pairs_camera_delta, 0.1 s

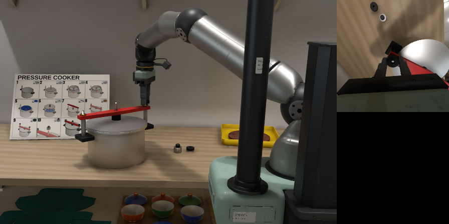R -89 -42 1423, -2 97 24, -26 22 -94, 30. Base. Camera 498, 2 -97 -23

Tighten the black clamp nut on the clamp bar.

position x=+1 y=+0 z=+1 rotation rx=-0.3 ry=+0.0 rz=-0.2 grip=-8 | base forward=+0 left=+0 turn_left=+0.0
